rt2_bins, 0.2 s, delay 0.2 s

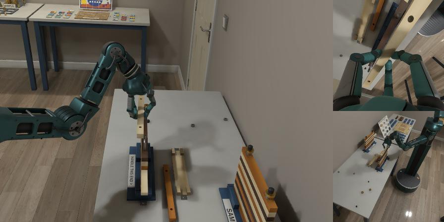R 414 -446 279, 1 -5 -100, -1 100 -5, 20, tips 0 -25 154, 13 7 151, -12 7 151. Base. Camera -572 -462 864, 86 -8 -50, -5 -100 6

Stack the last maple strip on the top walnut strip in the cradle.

0 129 124 126 128 130 128 247 128 128 128 128 128 128 128 128 128 128 128 128
